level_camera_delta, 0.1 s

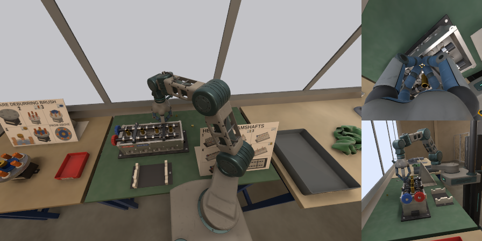R -110 570 506, 0 100 0, 16 0 -99, 7, tips 0 -11 156, 13 0 155, 0 14 155, -13 0 156. Base. Head -6 49. Camera 743, 0 75 66, 100 0 0

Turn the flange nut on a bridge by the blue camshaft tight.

R501499499500557500493t500524483i465500472m500464472r538500470 B500500500 E499500
